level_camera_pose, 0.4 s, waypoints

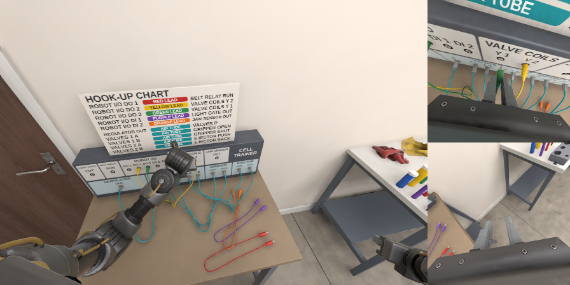R 506 552 199, 29 73 62, 91 0 -42, 30. L -135 591 515, -10 84 54, 98 0 18, 12. Base. Head 16 40. Camera 1627, 0 64 77, 100 0 0
R627638300529573562591500458030 L466648379490584554598500518012 B500500500 E500500

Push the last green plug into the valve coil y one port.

L464648383491586551598500518000 E499500
